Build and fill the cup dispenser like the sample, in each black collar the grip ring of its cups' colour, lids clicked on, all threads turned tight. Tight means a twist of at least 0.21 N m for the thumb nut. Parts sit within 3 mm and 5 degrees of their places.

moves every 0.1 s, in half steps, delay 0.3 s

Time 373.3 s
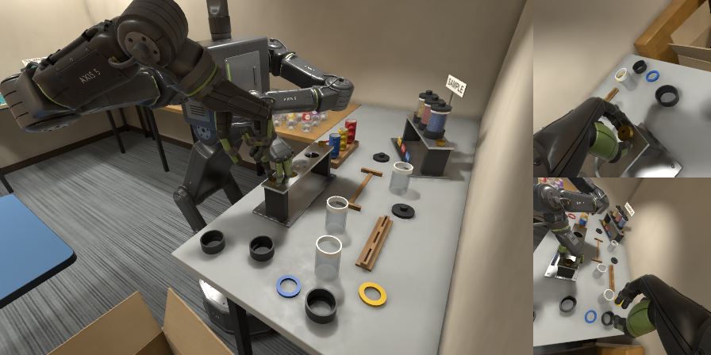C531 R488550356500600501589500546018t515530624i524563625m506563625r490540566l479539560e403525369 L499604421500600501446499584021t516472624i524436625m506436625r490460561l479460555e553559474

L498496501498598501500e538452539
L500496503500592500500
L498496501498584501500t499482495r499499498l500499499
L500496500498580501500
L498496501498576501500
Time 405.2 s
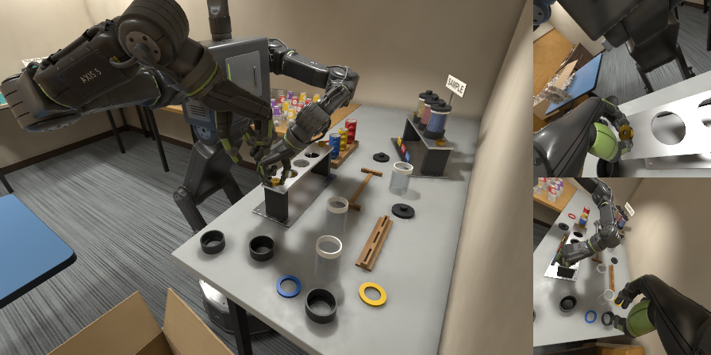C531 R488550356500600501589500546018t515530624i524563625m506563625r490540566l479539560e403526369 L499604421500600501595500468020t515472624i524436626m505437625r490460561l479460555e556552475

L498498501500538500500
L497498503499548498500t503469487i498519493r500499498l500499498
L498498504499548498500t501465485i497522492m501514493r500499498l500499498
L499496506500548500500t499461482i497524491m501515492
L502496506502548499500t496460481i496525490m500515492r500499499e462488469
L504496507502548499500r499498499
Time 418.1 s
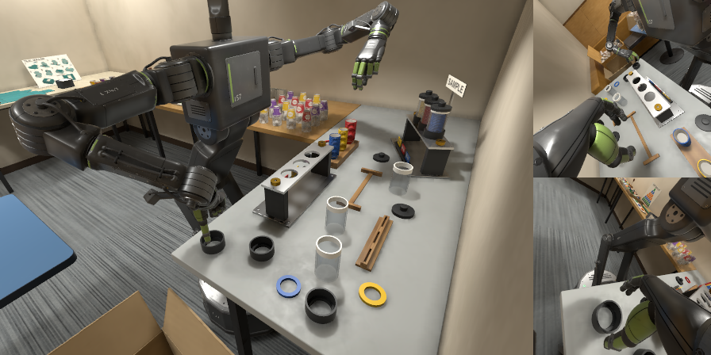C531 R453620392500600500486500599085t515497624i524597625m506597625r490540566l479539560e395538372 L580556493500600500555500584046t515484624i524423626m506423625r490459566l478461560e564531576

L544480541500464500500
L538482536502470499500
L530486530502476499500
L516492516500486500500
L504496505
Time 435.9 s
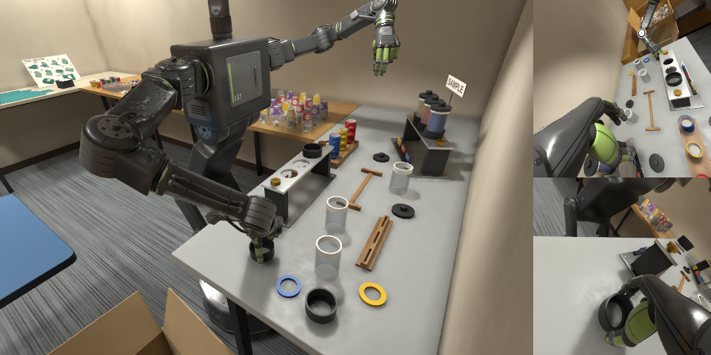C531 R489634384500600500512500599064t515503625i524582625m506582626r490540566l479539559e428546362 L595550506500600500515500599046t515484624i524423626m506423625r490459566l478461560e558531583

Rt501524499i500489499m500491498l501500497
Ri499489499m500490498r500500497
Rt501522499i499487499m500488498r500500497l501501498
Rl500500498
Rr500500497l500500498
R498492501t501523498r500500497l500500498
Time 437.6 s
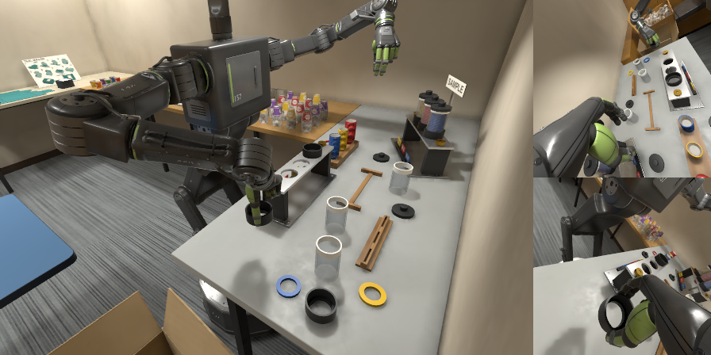C531 R490598387500600500511500599061t515505625i524581626m506580625r490541557l478542551e420533362 L595550506500600500515500599046t515484624i524423626m506423625r490459566l478461560e558531583

R542482598501486502500
R541490599503486500500
R542494598502486499500e593486503
R540498595502486499500
R537504591502486499500
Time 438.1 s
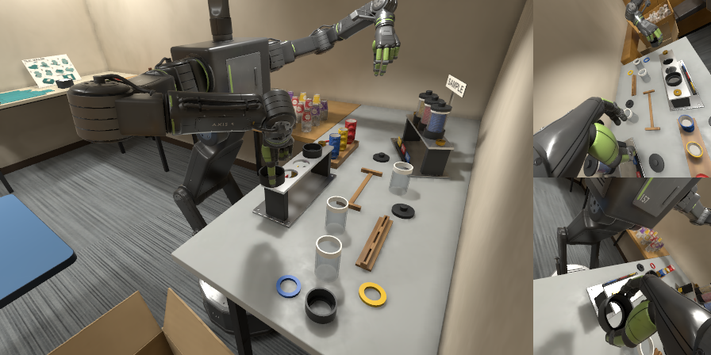C531 R501588411499600500499500600061t515504625i524581626m506580625r490542556l478542551e439529361 L595550506500600500515500599046t515484624i524423626m506423625r490459566l478461560e559531583

R531520575502490499500
R523532556502492499500
R509540526e539516512
R501542507
R496524498
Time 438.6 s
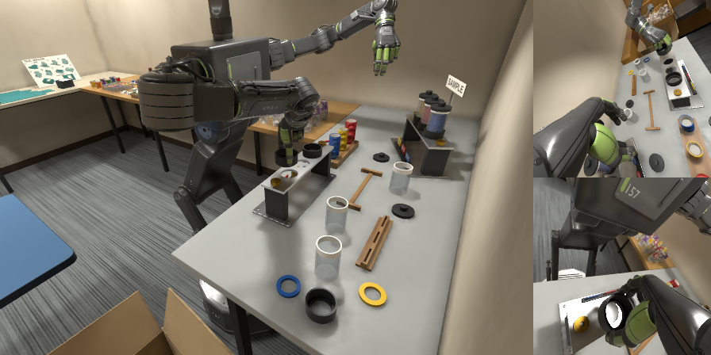C531 R511591434499600500487499599061t515504625i524581626m506580625r490542556l478542551e462529365 L595550507500600500515500599046t515484624i524423626m506423625r490459566l478461560e558531583

R496508498
R497500500499500498500
hold
hold
hold
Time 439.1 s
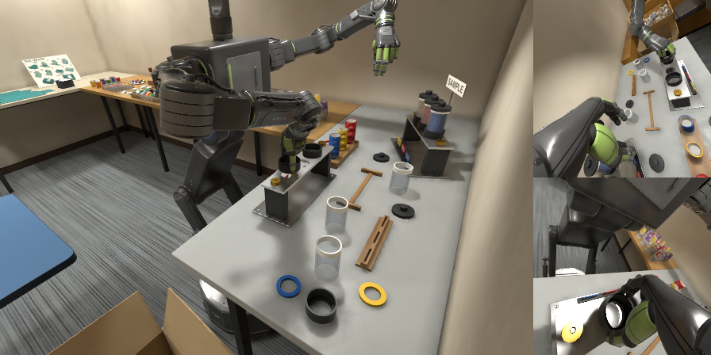C531 R512598436499600501486499599061t515504625i524581626m506580625r490542556l478542551e464532365 L595550506500600500515500599046t515484624i524423626m506423625r490459566l478461560e558531583

hold
Rt503524498i498488498m500490498r500501499
hold
R496498498
hold
hold
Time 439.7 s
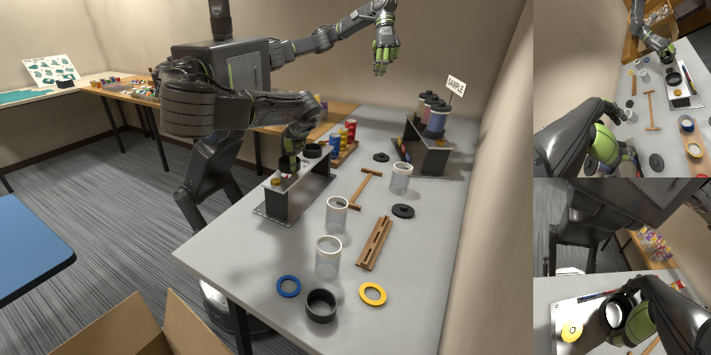C531 R512598437499600500486499599061t516504625i524581625m506580625r490542556l478542551e464532365 L595550506500600500515500599046t515484624i524423626m506423625r490459566l478461560e558531583

Rt500523498
hold
hold
hold
R497504503502500493500
R497510503501500486500
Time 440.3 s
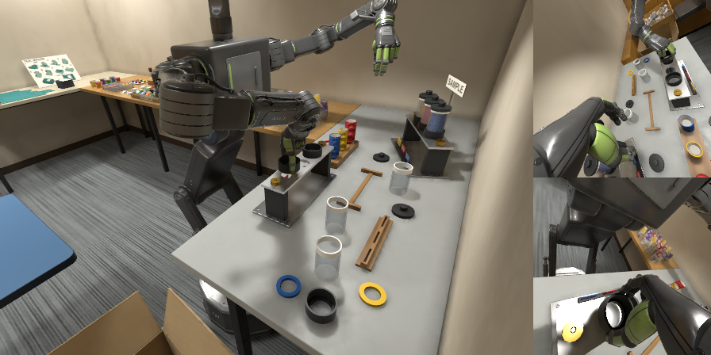C531 R512598436499600500486499599061t517505625i524581625m506580625r490543556l478542551e464532365 L595550506500600500515500599046t515484624i524423626m506423625r490459566l478461560e558531583

R495512504502500483500
R495510504502500483500
R497508503
R497508500t499524499
R497506500
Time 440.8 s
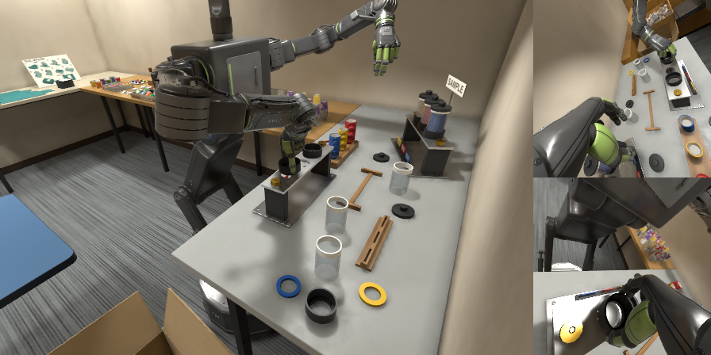C531 R512600437509600502486499599061t516505625i524581625m506580625r490543556l478542551e460534364 L595550506500600500515500599046t515484624i524423626m506423625r490459566l478461560e558531583

R493502501
R489498499
R490498498500500503500
R497500500499500508500
R503504500497500515500t502524498
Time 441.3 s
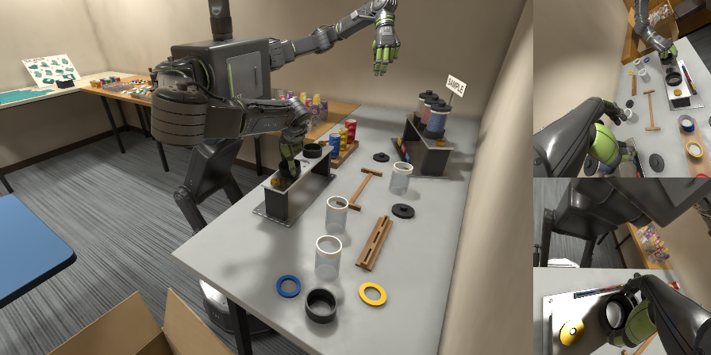C531 R511602437511599502486500599061t514504625i524580625m506580625r490543556l478542551e459534364 L595550506500600500515500599046t515484624i524423626m506423625r490459566l478461560e558531583

R506506501497500515500
R506506501499500511500
hold
hold
Rt501518499i499491499m500493498
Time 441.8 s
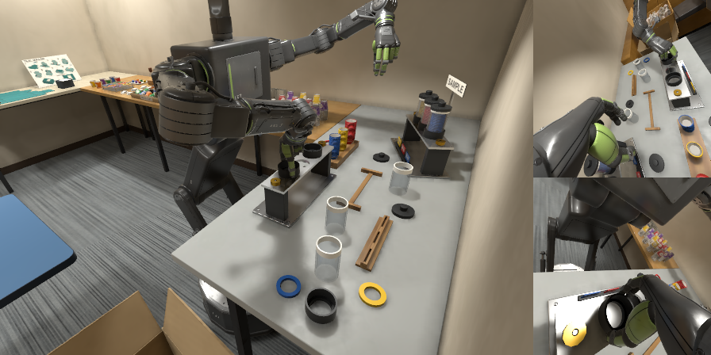C531 R512603437501600500486500599061t515505625i524580625m506580625r490543556l478542551e465535366 L595550506500600500515500599046t515484624i524423626m506423625r490459566l478461560e558531583

Rt500506500i499497500m500497500
R500498500t500499500i500501500m500501500
Rt500497500i500503500m500503500
R497498500t500495500i500505500m500505500
Rt500489500i500517500m500517500r500498504l500499501
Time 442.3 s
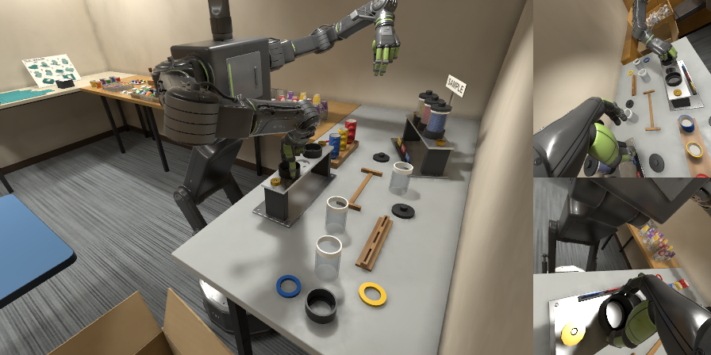C531 R512603437500600500486500599063t515503624i524581625m506581625r490543556l478542551e465535366 L595550506500600500515500599046t515484624i524423626m506423625r490459566l478461560e558531583

Rt500492500i500514500m500514500r500499504l500498505
Rt500499500i500509500r500498507l500499504
Rt500504500l500499503
Rr500500504l501498503
R497492500r500500502l501499503
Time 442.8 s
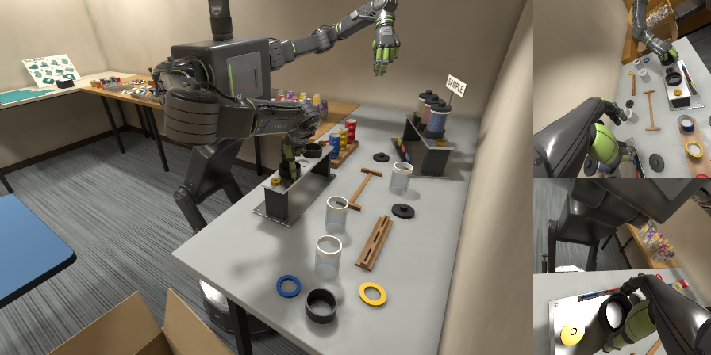C531 R512603437500600500486500599089t515493625i524597625m506597625r490541560l478540555e465535366 L595550506500600500515500599046t515484624i524423626m506423625r490459566l478461560e558531583

R497474500r500500502l501500503e501482502
R498454491500504500500r500500502e490468498
R499444464500514500500
R502446436500524500500r500500501l500500501
R503460417500532500500
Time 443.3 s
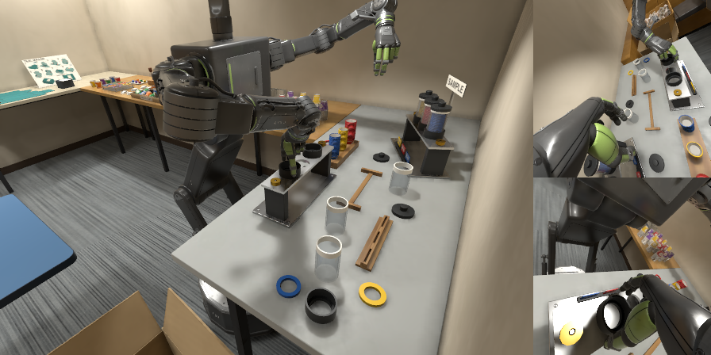C531 R512598437500600500487500599086t515497624i524597626m506597625r490541565l479539559e464531365 L595550506500600500515500599046t515484624i524423626m506423625r490459566l478461560e558531583

R503476407500536500500
R503490404501536502500
R504494405500536500500e444498495
R504496405498536501500e448496497
R504498405498536501500e457500499
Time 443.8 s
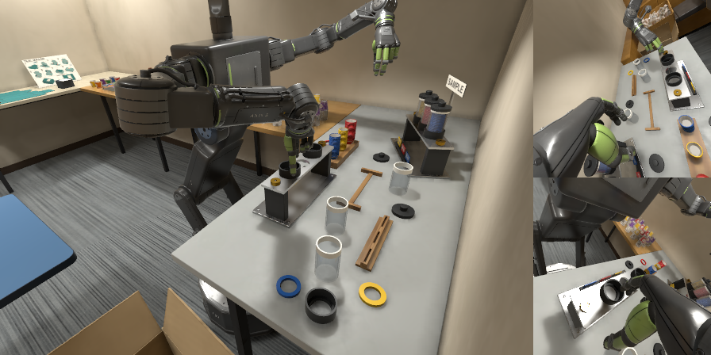C531 R514589415500600501516499599086t515497624i524597626m506597625r490541566l479539560e445529361 L595550506500600500515500599046t515484624i524423626m506423625r490459566l478461560e558531583

R504500405500536500500
R504500405499538498500
R503500407497538500500
R504502405498536501500
R504502405500536500500e490500500
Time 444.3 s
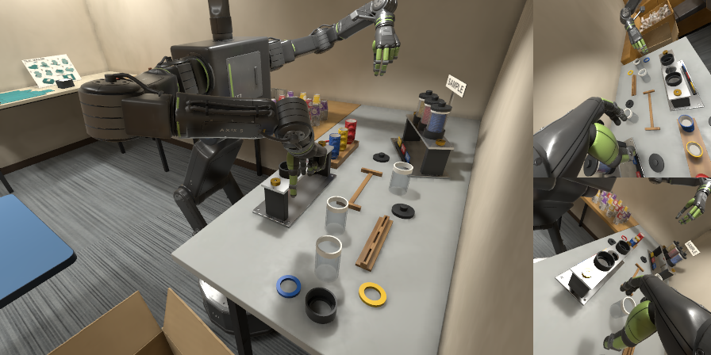C531 R516589389500600501549499587086t515497624i524597626m506597625r490541566l479539560e433530361 L595550506500600500515500599046t515484624i524423626m506423625r490459566l478461560e558531583

R504502405500536500500e493498501
R504502405499536498500e497502500
R504506408499536498500e504504499
R504510405497538500500
R504520411498536501500
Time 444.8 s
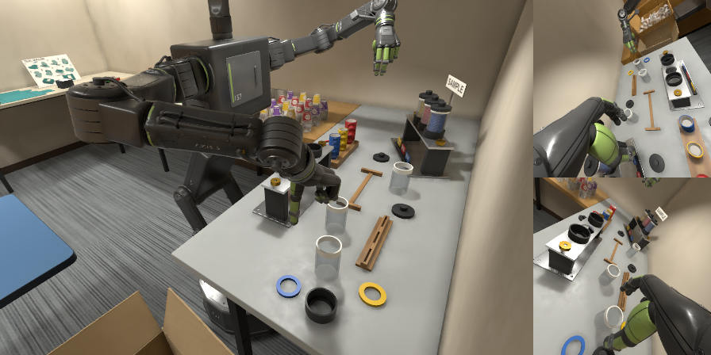C531 R518590363500600501575499566086t515497624i524597626m506597625r490541566l479539560e430531361 L595550506500600500515500599046t515484624i524423626m506423625r490459566l478461560e558531583

R504544427500530500500
R504572445499522498500
R500590469
R500596490497504500500e526538500
R498584501e520532502
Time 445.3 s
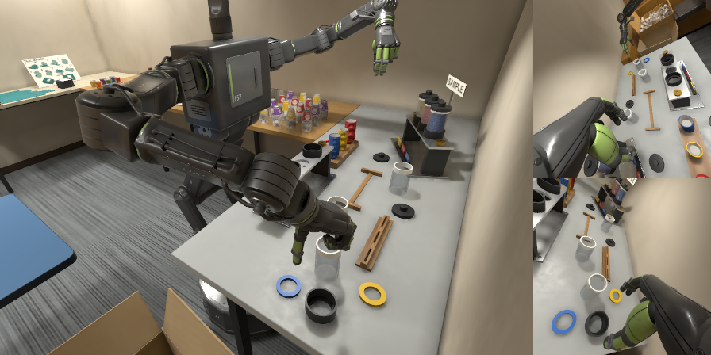C531 R520600341500600501591500541086t515497624i524597626m506597625r490541566l479539560e434535360 L595550506500600500515500599046t515484624i524423626m506423625r490459566l478461560e558531583

R497568503e521530501
R497538503500500500500
hold
R498498501
hold
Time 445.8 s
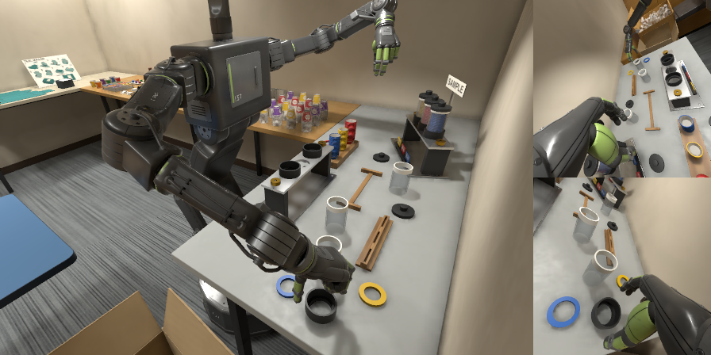C531 R520620340500600500592500539086t515497624i524597626m506597625r490541566l479539560e438543361 L595550506500600500515500599046t515484624i524423626m506423625r490459566l478461560e558531583

hold
hold
hold
R500498503
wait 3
R505514503
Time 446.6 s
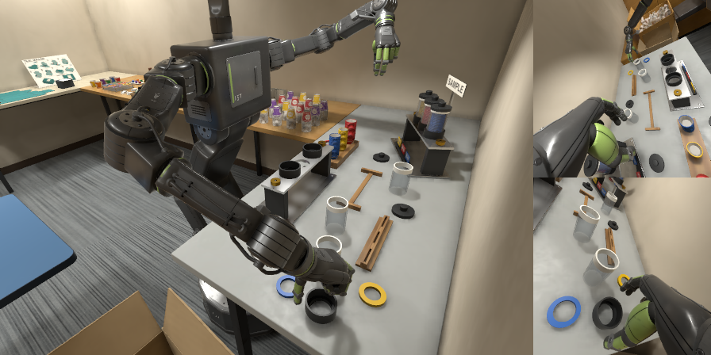C531 R520621340500600500592500539086t515497624i524597626m506597625r490541566l479539560e439543361 L595550506500600500515500599046t515484624i524423626m506423625r490459566l478461560e558531583

R509532505
R508542504
R503540500499500498500
R498536501
R497530503
R498516501
